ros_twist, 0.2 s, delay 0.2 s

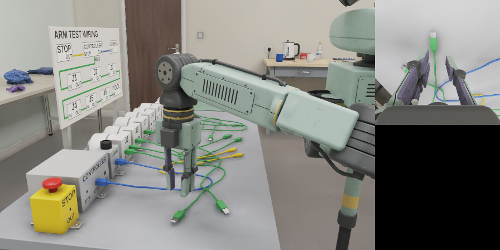R 578 172 76, 0 0 -100, 94 -34 0, 30. Base. Camera 461 804 398, 15 -95 -28, -99 -15 0

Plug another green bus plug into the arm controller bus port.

twist: {linear: {x: 0.000, y: 0.000, z: 0.000}, angular: {x: 0.00, y: 0.00, z: 0.00}}
gripper: {position: 0.030}
cmd_vel: {linear: {x: 0.000, y: 0.000}, angular: {z: 0.00}}
